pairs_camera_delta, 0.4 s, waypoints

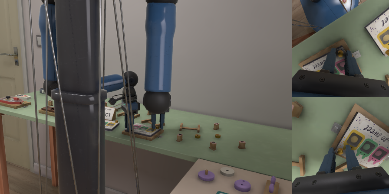R 55 136 1386, -3 97 26, -98 2 -20, 28. L -78 137 1368, -3 97 25, -37 -24 90, 26. Base. Camera 516, 3 -97 -25

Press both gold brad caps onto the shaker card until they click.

R: position x=+0 y=-2 z=+0 rotation rx=-0.1 ry=+0.0 rz=+0.1 grip=+16 | L: position x=+0 y=-2 z=+0 rotation rx=+0.0 ry=-0.1 rz=+0.1 grip=+19 | base forward=+0 left=+0 turn_left=+0.0
